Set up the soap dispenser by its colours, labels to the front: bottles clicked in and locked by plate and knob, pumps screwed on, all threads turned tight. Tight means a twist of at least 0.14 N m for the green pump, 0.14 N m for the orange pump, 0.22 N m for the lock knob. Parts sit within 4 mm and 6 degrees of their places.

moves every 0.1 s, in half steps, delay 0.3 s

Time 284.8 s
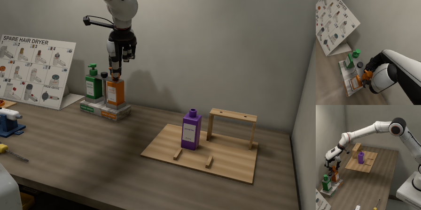C521 R464575517499600499491501600023t522543676i534588678m509588678r486561579l469559572e433468401

R498498496500536498500
R498498496500534498500
R498498496500532498500
R498498498500532498500
R498498498500534498500
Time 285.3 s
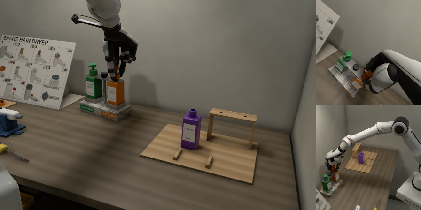C521 R463575517499600499529501596023t522543676i534588678m509588678r486561579l469559572e426463398

R498498498500540498500
R498500498500544498500
R498500498500550498500
R498498498500564498500
R498498498498576498500
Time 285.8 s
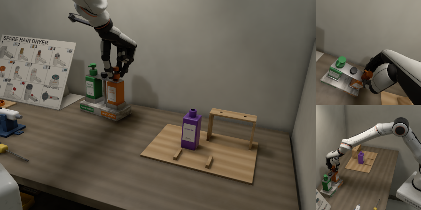C521 R463575517499600500560501580023t522543676i534588678m509588678r486561579l469559572e422463399

R498500500498582498500
R498500500498584498500
R498498498498578498500
R498500498498570498500
R498500498500546500500
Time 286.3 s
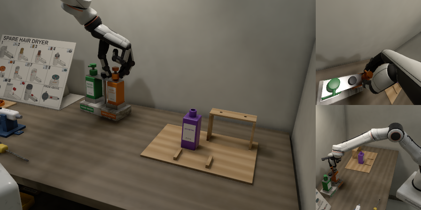C521 R463575518500600500597500526023t522543676i534588677m509587678r486561579l469559572e417469408

R498500498500520500500
hold
hold
R500498498500504500500t502507499i499497500m500497499
R500498498500502500500t500502500i500499500m500499500
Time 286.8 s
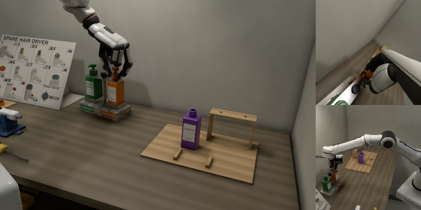C521 R463575518500600500598500482023t521543676i534588678m509588678r486561579l469559572e416482419

R500496498500476500500t500499500i500501500m500501500
R500494498500448500500t500499500m500501500
R500492496500428500500t500498500i500502500m500502500
R498490496502420500500t500498500i500503500m500502500
R497490494502422502500t500494500i500506500m500507500r500499502l500499502
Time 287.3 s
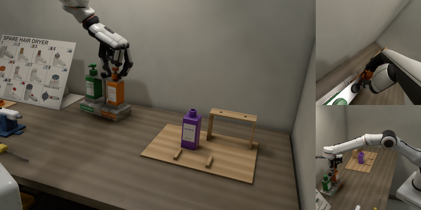C521 R463575518500600499600499494026t521542677i534589678m509589678r486561579l469559572e416481418

R499494494502426502500t500496500i500506500r500498506l501497504
R502496496502430502500r500495507l501497508
R502496496502438502500r500498508l501499505
R502494496504450502500l501500503
R502496496504456502500r500501505l501500502
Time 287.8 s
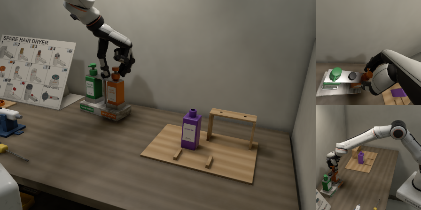C521 R463574517500600498578501562038t521536677i534595678m509596678r486559583l469557576e418466403

R504496498502462502500r500500503l500500502
R504498496502464502500r500500503l500500502
R502498496502466502500r500499502l500500502
R502496496500466502500
R502496498500466502500r500500501l501499502
